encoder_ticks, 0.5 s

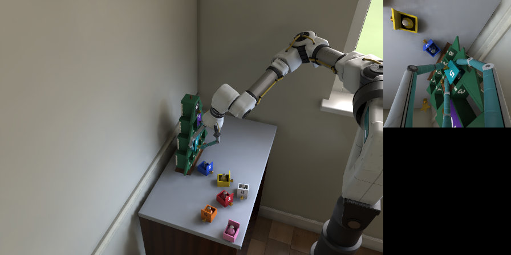R joints 77 56 -106 116 49 -62 73, 588 -239 920, 35 1 -94, 94 1 35, 46, tips 0 -15 200, 32 18 200, -32 18 201. Torso joints 480. Base. Camera 210 758 1912, 29 -71 -64, -93 -37 -1
2929,2681,837,3365,2611,1345,2881,46,0,-15,200,32,18,200,-32,18,201,480,0,0,2048

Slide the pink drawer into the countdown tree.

2931,2694,826,3387,2599,1344,2894,48,0,-16,200,33,18,200,-33,18,200,480,0,0,2048
